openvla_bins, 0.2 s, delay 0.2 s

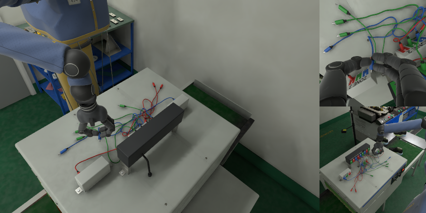R -255 117 916, 1 66 75, 98 -15 12, 2, tips 0 -14 160, 15 8 161, -15 11 161. Base. Camera 887, 9 -66 -74

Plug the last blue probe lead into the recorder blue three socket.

160 124 134 137 105 92 0 128 128 128 128 128 128 128 128 128 128 128 128
